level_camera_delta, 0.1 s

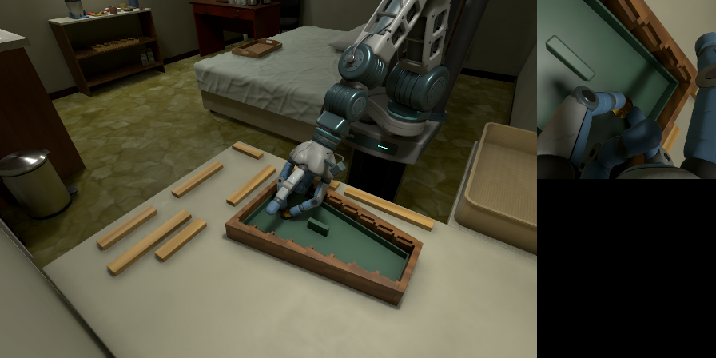R 44 466 479, -46 81 -37, -79 -18 59, 9, tips 0 -15 158, 107 0 151, 0 13 160, 23 0 98. Base. Camera 507, -1 63 78, 100 1 0

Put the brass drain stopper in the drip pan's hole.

R498503501497501496491t500503499i499500500m500497497r500500500 B500500500
